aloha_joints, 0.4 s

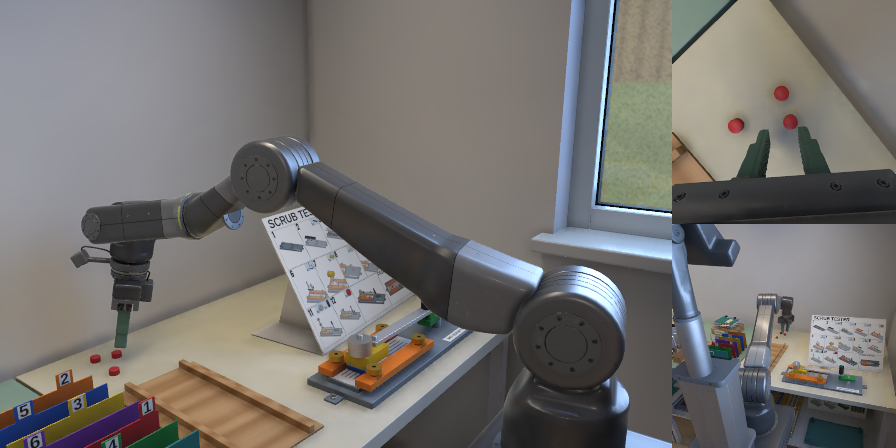R joints -11 75 24 8 72 135, 835 117 43, 12 16 -98, 81 -58 0, 31. Torso joints 442. Base. Camera -115 690 508, 59 -77 -24, -80 -61 -1
[-0.194, 1.311, 0.424, 0.141, 1.262, 2.355, 0.28, 0.442, 0.000, 0.000, 0.000]

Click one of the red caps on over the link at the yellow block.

[-0.195, 1.361, 0.321, 0.150, 1.305, 2.361, 0.28, 0.442, 0.000, 0.000, 0.000]
